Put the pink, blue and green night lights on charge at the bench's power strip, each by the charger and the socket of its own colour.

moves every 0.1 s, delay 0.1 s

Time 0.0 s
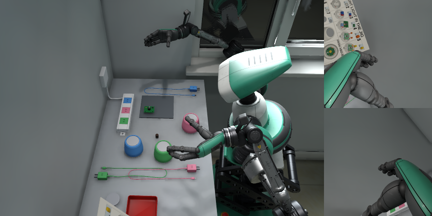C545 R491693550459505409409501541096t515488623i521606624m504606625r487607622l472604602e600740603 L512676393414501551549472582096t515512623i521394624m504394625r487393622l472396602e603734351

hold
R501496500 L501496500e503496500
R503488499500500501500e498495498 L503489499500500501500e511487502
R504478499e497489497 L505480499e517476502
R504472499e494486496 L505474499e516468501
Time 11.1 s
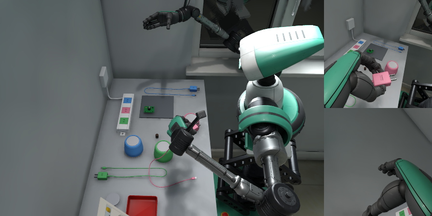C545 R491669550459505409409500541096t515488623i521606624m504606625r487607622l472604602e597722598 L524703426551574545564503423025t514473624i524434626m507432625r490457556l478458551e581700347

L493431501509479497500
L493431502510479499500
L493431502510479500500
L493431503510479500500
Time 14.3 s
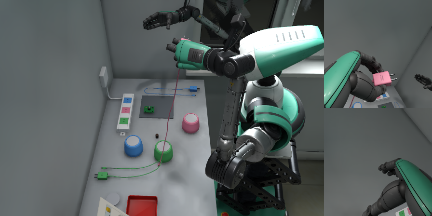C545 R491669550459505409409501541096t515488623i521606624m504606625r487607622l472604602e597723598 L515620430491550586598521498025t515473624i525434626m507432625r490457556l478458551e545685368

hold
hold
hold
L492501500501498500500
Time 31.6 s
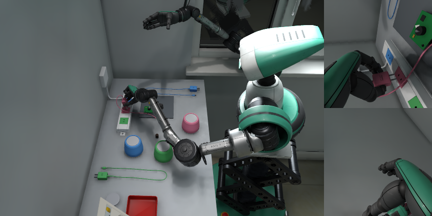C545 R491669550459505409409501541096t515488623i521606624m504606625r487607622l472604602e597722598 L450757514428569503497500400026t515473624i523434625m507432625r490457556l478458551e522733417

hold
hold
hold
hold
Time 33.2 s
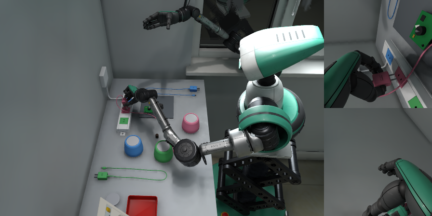C545 R491669550459505409409501541096t515488623i521606624m504606625r487607622l472604602e597722598 L450757514428569503497500400026t515473624i523434625m507432625r490457556l478458551e522733417

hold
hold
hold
Lt505476492m499506498
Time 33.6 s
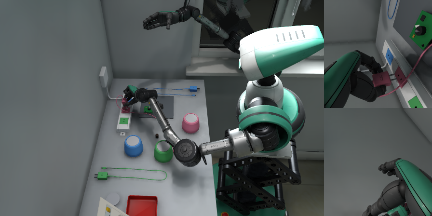C545 R491669550459505409409501541096t515488623i521606624m504606625r487607622l472604602e597722598 L450757514428569503497500400026t515473624i523434625m507432625r490457556l478458551e522733417

hold
L500501499
L498503499502499500500
L497506498503498500500
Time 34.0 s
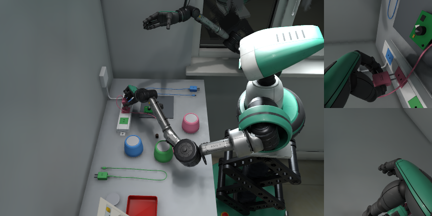C545 R491669550459505409409501541096t515488623i521606624m504606625r487607622l472604602e597722598 L450757514428569503497500400026t515473624i523434625m506432625r490457556l478458551e522733417

L496507498504497501500
L497506498504498501500
hold
hold
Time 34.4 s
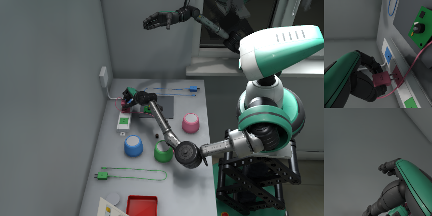C545 R491669550459505409409501541096t515488623i521606624m504606625r487607622l472604602e597722598 L448760513427568504500505400026t515473624i523434625m506432625r490457556l478458551e523735416

L500499500
hold
hold
hold
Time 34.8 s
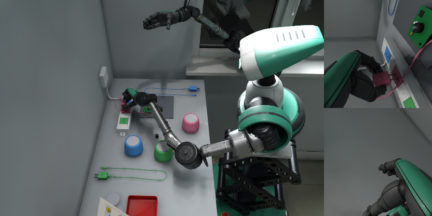C545 R491669550459505409409501541096t515488623i521606624m504606625r487607622l472604602e597722598 L448760513427568504500506400026t515473624i523434625m506432625r490457556l478458551e524736416

hold
hold
hold
hold
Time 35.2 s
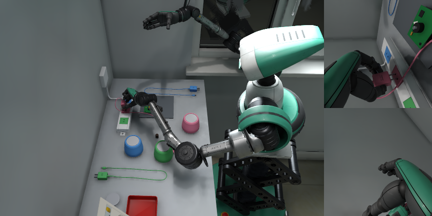C545 R491669550459505409409501541096t515488623i521606624m504606625r487607622l472604602e597722598 L448760513427568504500506400026t515473624i523434625m506432625r490457556l478458551e524735416

hold
L501501501499500501500t503476493i498519494
L501503501498501502500
L501503501
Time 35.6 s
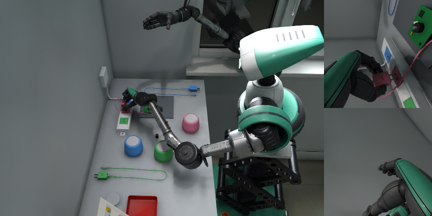C545 R491669550459505409409501541096t515488623i521606624m504606625r487607622l472604602e597722598 L448760513427568504500505400026t515474624i523434625m506432625r490457556l478458551e524736416

L500502500
L500502498
L500501497
L500501496t505472490i497520493m500507498
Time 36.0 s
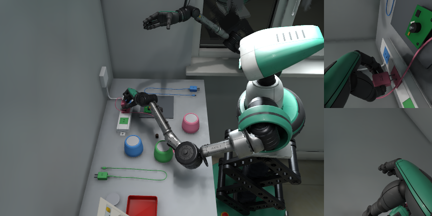C545 R491669550459505409409500541096t515488623i521606624m504606625r487607622l472604602e597722598 L448761514426567504499504400026t514474624i524434626m506432625r490457556l478458551e524736416

Lt505469488i497521492m500508497
L499502499t505466486i497523491m500510497
L499502500
L500502502
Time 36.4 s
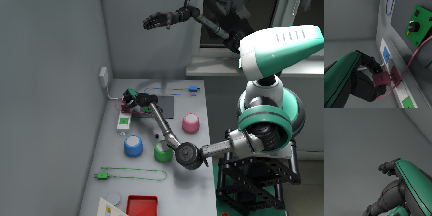C545 R491669550459505409409501541096t515488623i521606624m504606625r487607622l472604602e597722598 L448761513426567504498504400025t514473624i523434626m507432625r490457556l478458551e524736415

L500502503
L498502502
L497502499
L496499499t506474491i498520493m499507498
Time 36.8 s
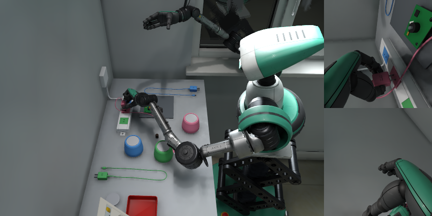C545 R491669550459505409409501541096t515488623i521606624m504606625r487607622l472604602e597722598 L448762514426567504499504400025t513473624i523434626m507432625r490457556l478458551e524736416

L497500498t506477492i498519493m499506498
L500502499501500504500
L504504499501500509500
L507506499500500511500t504472490i496520492m500507497
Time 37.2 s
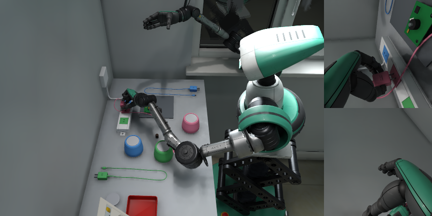C545 R491669550459505409409500541096t515488623i521606624m504606625r487607622l472604602e597722598 L447762513425566504498505400026t515473624i524434625m506432625r490457556l478458551e524736416

L507506499500500511500t505469489i496522492m500509497
L505505499t506466486i497523491m499510496
hold
hold
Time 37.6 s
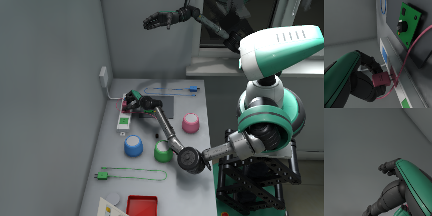C545 R491669550459505409409500541096t515488623i521606624m504606625r487607622l472604602e597722598 L450763513417555505498505400025t514473624i523434625m506432625r490457556l478458551e526741413

hold
L500506499501501501500t509454476i496530486m500517493
L501509498503501501500t510451473i495532485m499519492
L501513498503501500500t511451472m499520492
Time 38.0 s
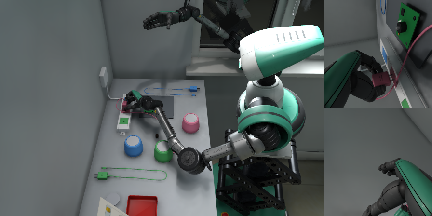C545 R491669550459505409409500541096t515488623i521606624m504606625r487607622l472604602e597722598 L450763513416554505497506400025t513473624i523434625m506432625r490457556l478458551e527742413

L500514498502501500500
L500517498
L499521498m499520491
L498525498i495532484m499521491
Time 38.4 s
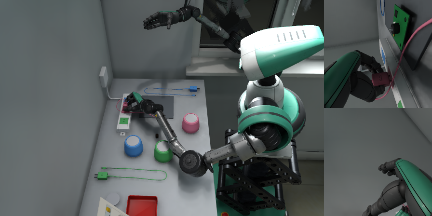C545 R492669550459505409409500541096t515488623i521606624m504606625r487607622l472604602e597722598 L450765513415552509495510401024t511472624i524435625m506432625r490457556l478458551e528744411

L498526498t511451472i496528488m499523489
L499526497
hold
hold
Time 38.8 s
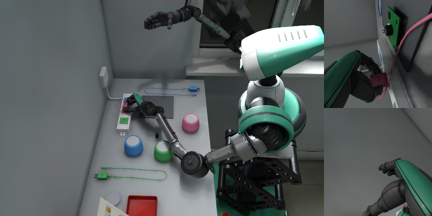C545 R492669550459505409409500541096t515488623i521606624m504606625r487607622l472604602e597722598 L451767513415551510495511401024t506471623i518434625m506432625r490457556l478458551e529746412

hold
L498508499
L499498500
L499496501497500498500
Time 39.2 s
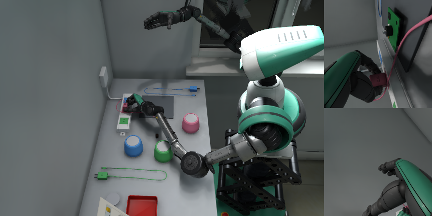C545 R492669550459505409409500541096t515488623i521606624m504606625r487607622l472604602e597722598 L451767513415553509495510401024t507472623i517434625m506432625r490457556l478458551e529745411

L499495501498500499500
Lt513451472m499522489
hold
hold
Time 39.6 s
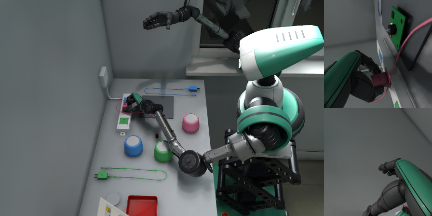C545 R491669550459505409409500541096t515488623i521606624m504606625r487607622l472604602e597722598 L450766513416554508496508400024t509472624i518434625m507432625r490457556l478458551e528744412

hold
Lt505472490i502516495m499511495
Lt499500500i499500500m500501500
Lt500501500i499499500m500499500
Lt499501500i499498500m500498500
Lt499500499i499498500m500498500
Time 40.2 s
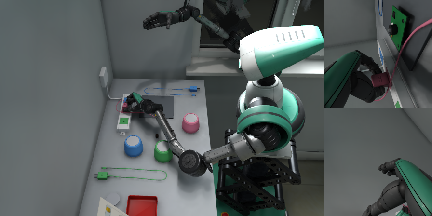C545 R491669550459505409409501541096t515488623i521606624m504606625r487607622l472604602e597722598 L450766513416554508496508400028t510475624i519433625m507431625r490457556l478458551e528743412

Lt500501499i499497500m500498500
Lt502509499i501491500m500492500r500502504l500501503
Lt505511500i503490500m500491500
Lt504507501i502494500m500495500r500502507l501502505
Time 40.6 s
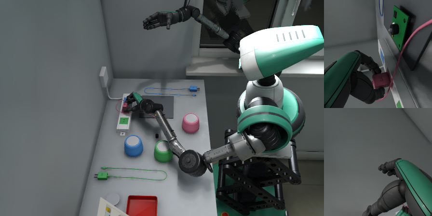C545 R491669550459505409409500541096t515488623i521606624m504606625r487607622l472604602e597722598 L450765513416554508496508400036t510478623i519429625m507427625r490458557l478458552e528743412

Lt503501501i503499500m499500500l501501503
Lr500500504l500500503
Li502500500r500500502l500500502
Lr500500502
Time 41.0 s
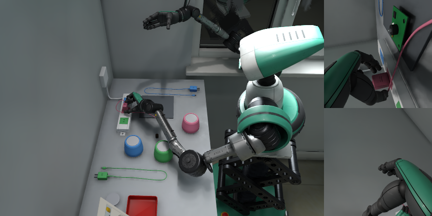C545 R491669550459505409409501541096t515488623i521606624m504606625r487607622l472604602e597722598 L450765513416554508496508400047t514485624i523423625m506422625r490460563l478460556e528743412

Lr500500502l501500501
Ll501500501
L503498499i500499500m500499500e498497497
L508495499l500501501
L514488498
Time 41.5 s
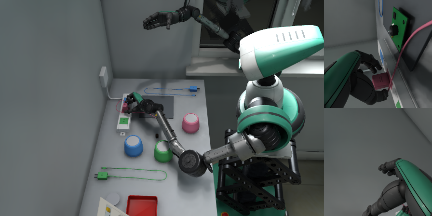C545 R491669550459505409409501541096t515488623i521606624m504606625r487607622l472604602e597722598 L451765513416554508496508400047t515484624i523422625m506422625r490459566l479460559e528743411

L521482498
L522475493502499499500
L519470487504497496500
L507472475509493492500
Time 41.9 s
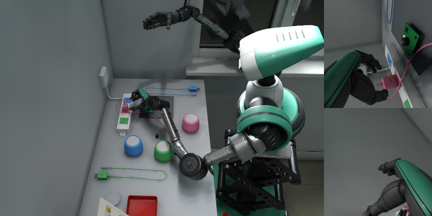C545 R491669550459505409409500541096t515488623i521606624m504606625r487607622l472604602e597723598 L459757511417555508497510401048t515484624i523422625m506422625r490459566l478461559e528743407

L493477463515488488500
L483484453518484484500
L478486448519482482500
L477488447519480482500
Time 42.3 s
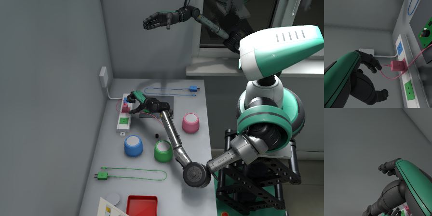C545 R491669550459505409409501541096t515488623i521606624m504606625r487607622l472604602e597723598 L456749496426567507517529406048t515484624i523422625m506422625r490459566l478461559e531743398

L478489448519478484500
L480491452519476486500
L483495456519475489500
L485499459519474491500e512511493
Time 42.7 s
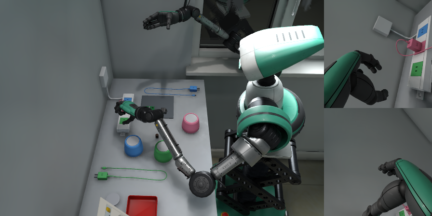C545 R491669550459505409409501541096t515488623i521606624m504606625r487607622l472604602e597723598 L448745475441580507552545427048t515484624i523422625m506422625r490459566l478461559e535745390

L486501461518473492500
L486500462518473493500
L487501462517473493500
L487501462517472493500
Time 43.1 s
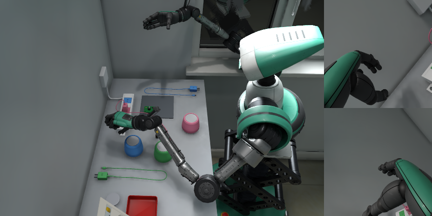C545 R491669550459505409409500541096t515488623i521606624m504606625r487607622l472604602e597722598 L443745459447584509578552465048t515484624i523422625m506422625r490459566l478461559e540750388

L487501462516471492500
L487501463516471492500
L487501463515471492500
L489502465514471493500
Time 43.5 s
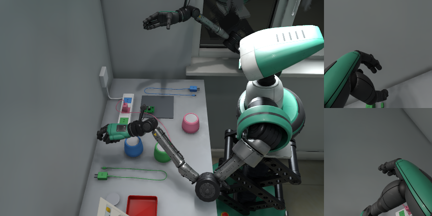C545 R491669550459505409409501541096t515488623i521606624m504606625r487607622l472604602e597722598 L438746443453588509588546511048t515484624i523422625m506422625r490459566l478461559e541754392

L492503468514471495500e494501514
L497507474514470497500e496503514
L502511480513469499500
L506513484513469501500
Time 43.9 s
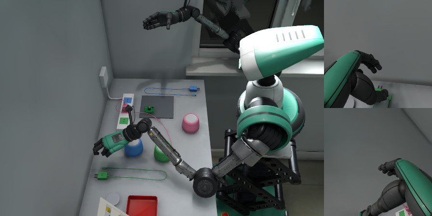C545 R491669550459505409409501541096t515488623i521606624m504606625r487607622l472604602e597722598 L436748431455589509577534554048t515484624i523422625m506422625r490459566l478461559e539755397

L508514486513470502500
L508515487513470502500
L508515487514470502500
L508515487514470503500
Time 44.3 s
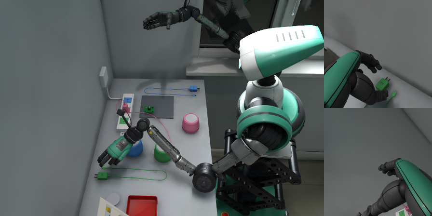C545 R491669550459505409409501541096t515488623i521606624m504606625r487607622l472604602e597723598 L438754424449586505545522586048t515484624i523422625m506422625r490459566l478461559e540758405

L508515487515470503500e499502518
L507513489513473503500
L506509491511479503500
L504506494507487502500
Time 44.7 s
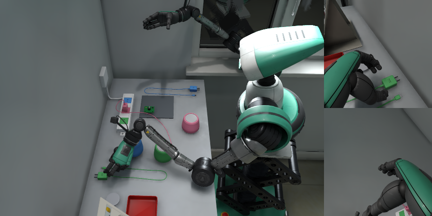C545 R491669550459505409409501541096t515488623i521606624m504606625r487607622l472604602e597722598 L441759419444583501507504600048t515484624i523422625m506422625r490459566l478461559e540760412

L502503497503494500500
hold
hold
hold
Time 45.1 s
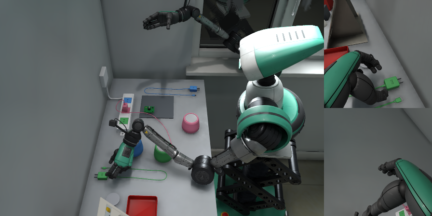C545 R491669550459505409409501541096t515488623i521606624m504606625r487607622l472604602e597722598 L442760418443582500499500600048t515484624i523422625m506422625r490459566l478461559e540760415

L495509499500501500500
L489518497
L487523497500501500500
L488520498500501501500
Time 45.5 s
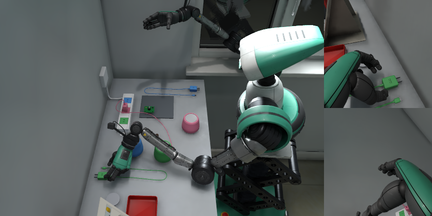C545 R491669550459505409409501541096t515488623i521606624m504606625r487607622l472604602e597722598 L439765417443582500500500600048t515484624i523422625m506422625r490459566l478461559e540760415

L490517499
L491514499500501500500
L492511500
L493510500
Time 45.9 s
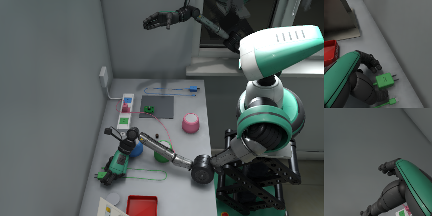C545 R491669550459505409409501541096t515488623i521606624m504606625r487607622l472604602e597722598 L435772417443582501501500600048t515484624i523422625m506422625r490459566l478461559e540760416

L495507500
hold
L499502500500500500500m500499501
Lt500497500i500503500m500501501
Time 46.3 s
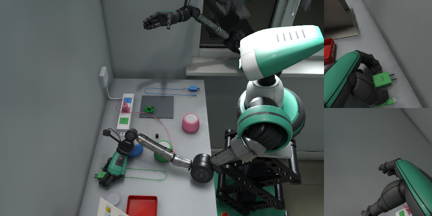C545 R492669550459505409409500541096t515488623i521606624m504606625r487607622l472604602e597722598 L433774417443582500501500600047t515484624i523422625m506422624r490459566l478461559e539759416

L500502500t500495500i500505500m500504501
Li500505500
Lt500496500i500505500m500504500
Lt500496500i500505500m499505500
Lt500496500i500505500m499505500
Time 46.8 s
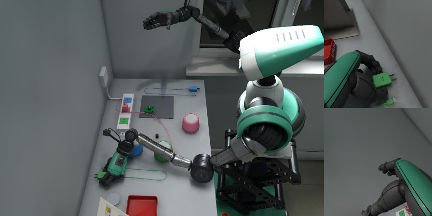C545 R491669550459505409409500541096t515488623i521606624m504606625r487607622l472604602e597722598 L433773416442582500501501600038t515479624i523428625m507425625r490459566l478461559e539759416

Lt500496500i500505500m499505500
Lt500496500i500505500m500505500
Lt500501500i500501500m500505500
hold
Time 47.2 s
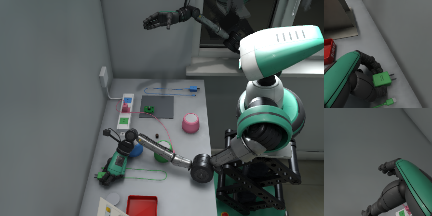C545 R491669550459505409409500541096t515488623i521606624m504606625r487607622l472604602e597722598 L433773417442582500501501600030t515476625i524433626m507429625r490459566l478461559e539759416

Lm499504501
Lm499504501
Lm499505500
Lm500506500
